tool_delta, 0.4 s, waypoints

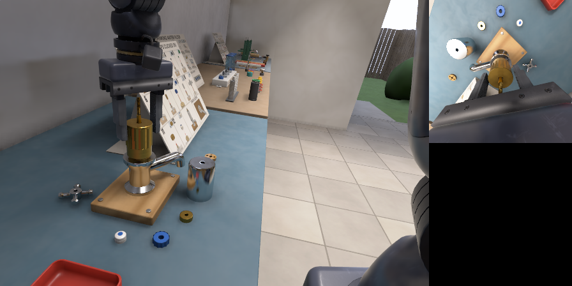R -118 186 436, 1 100 0, -70 1 -71, 56. Camera 1194, 4 42 91, 99 -11 0

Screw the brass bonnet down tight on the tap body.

R500500500500500499460
